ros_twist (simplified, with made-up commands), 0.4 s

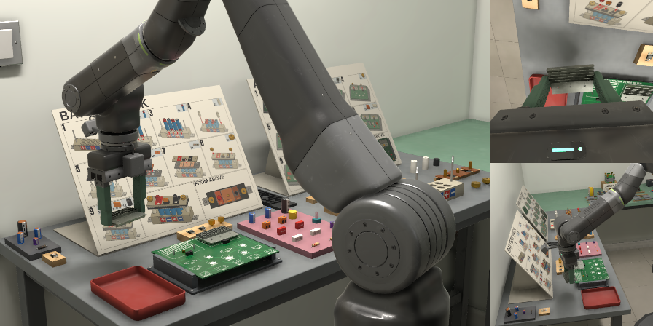R 622 -60 96, 0 0 -100, -1 -100 0, 69. Base. Camera -312 769 529, 60 -76 -27, -79 -62 -1

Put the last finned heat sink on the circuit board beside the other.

twist: {linear: {x: -0.149, y: -0.140, z: -0.071}, angular: {x: 0.00, y: -0.01, z: -0.40}}
gripper: {position: 0.060}
cmd_vel: {linear: {x: 0.000, y: 0.000}, angular: {z: 0.000}}
